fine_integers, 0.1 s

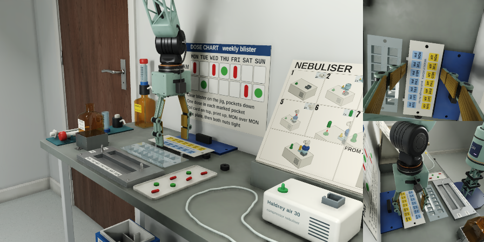R 846 425 38, 2 0 -100, 100 -1 2, 107. Camera 49 -508 408, 65 72 -24, 74 -67 0
84562,42480,3817,22257,21975,182,10747

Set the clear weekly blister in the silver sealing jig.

82667,42026,5818,21847,21584,-711,6741
